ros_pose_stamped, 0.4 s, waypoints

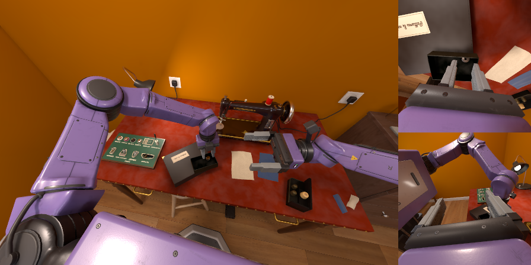R 382 -72 332, -21 97 -7, 98 22 1, 94. L 477 69 93, -11 -10 -99, 43 -90 4, 36. Base. Camera 124 20 694, 61 16 -78, 26 -97 0
right_pose: {position: {x: 0.3819, y: -0.0719, z: 0.3321}, orientation: {x: -0.456, y: -0.572, z: -0.429, w: 0.530}}
right_gripper: {position: 0.0940}
left_pose: {position: {x: 0.4771, y: 0.0692, z: 0.0929}, orientation: {x: 0.973, y: 0.219, z: -0.064, w: 0.035}}
left_gripper: {position: 0.0363}
base: {forward: 0.0000, left: 0.0000, turn_left: 0.000}

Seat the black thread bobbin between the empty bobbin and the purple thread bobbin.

right_pose: {position: {x: 0.3819, y: -0.0718, z: 0.3321}, orientation: {x: -0.456, y: -0.572, z: -0.429, w: 0.530}}
left_pose: {position: {x: 0.4741, y: 0.0660, z: 0.0609}, orientation: {x: 0.973, y: 0.219, z: -0.064, w: 0.035}}
left_gripper: {position: 0.0283}
base: {forward: 0.0001, left: 0.0000, turn_left: 0.000}
